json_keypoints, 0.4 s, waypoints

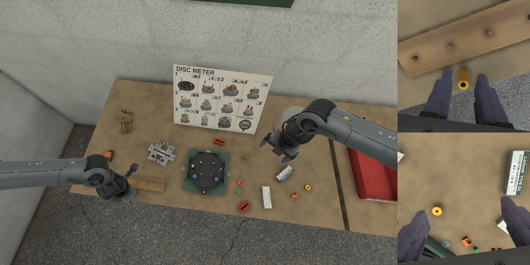R 480 -270 138, 0 0 -100, -56 -83 0, 94. L 259 298 37, 0 0 -100, -50 -86 0, 31. Base. Head 7 66. Camera 219 7 837, 40 5 -91, 12 -99 0
{"right": {"points": [480.0, -270.3, 258.2, 512.3, -223.0, 138.3, 448.2, -317.3, 138.0]}, "left": {"points": [259.5, 297.4, 157.4, 246.3, 275.9, 37.3, 271.9, 319.7, 37.4]}, "base": [0.0, 0.0, 0.000], "head": [0.123, 1.152]}

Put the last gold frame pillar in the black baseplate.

{"right": {"points": [480.0, -270.2, 258.1, 512.3, -222.8, 138.3, 448.2, -317.1, 138.0]}, "left": {"points": [259.5, 297.2, 147.5, 252.1, 285.0, 27.5, 266.6, 309.9, 27.6]}}
